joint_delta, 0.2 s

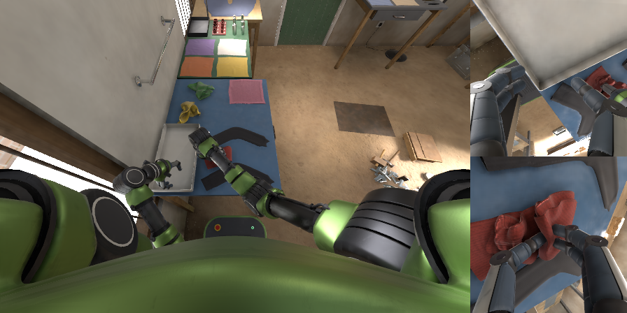R joints -44 24 75 3 -97 112, 492 80 797, 22 -55 -81, 31 -75 59, 7, tips 0 -11 144, 12 12 146, -12 12 146. L joints 34 -24 140 43 -91 125, 342 286 882, 13 -8 -99, 84 -51 15, 66, tips 0 42 146, 12 -41 147, -12 -41 147. Torso joints 589. Base. Head 0 63. Camera 95 2 1575, 45 0 -89, 0 -100 0

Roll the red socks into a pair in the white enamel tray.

R518492522551504490505t500495501i500504501m500503501 L500500500500500500499t500500500i500501500m500501500 B500500500 E501500
